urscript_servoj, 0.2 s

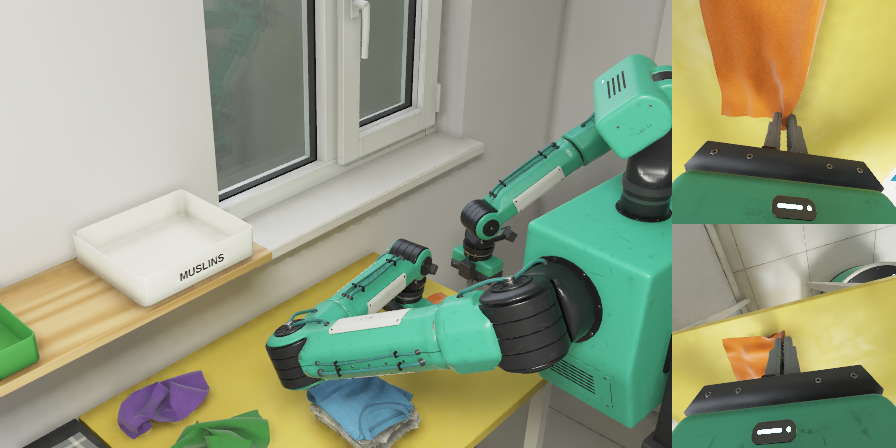R joints 93 42 -123 110 80 -60 -19, 509 -207 820, 0 1 -100, -100 0 0, 2. L joints 62 22 -84 102 63 -90 -12, 504 26 818, 1 0 -100, -100 0 -1, 9. Torso joints 651. Base. Camera -458 1077 1907, 65 -58 -49, -67 -75 0
servoj([1.6186, 0.7281, -2.1400, 1.9274, 1.4000, -1.0503, -0.3400]) # right
rq_move(250) # right
servoj([1.0772, 0.3904, -1.4621, 1.7789, 1.0933, -1.5795, -0.2115]) # left
rq_move(233) # left
set_torso([0.651])
set_base([0.000, 0.000, 0.0000])

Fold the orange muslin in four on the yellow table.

servoj([1.6519, 0.7310, -2.1188, 1.9290, 1.4443, -1.0824, -0.3622]) # right
rq_move(248) # right
servoj([1.1198, 0.3974, -1.4532, 1.7847, 1.1378, -1.5962, -0.2149]) # left
rq_move(243) # left
set_torso([0.648])
set_base([0.000, 0.000, -0.0003])
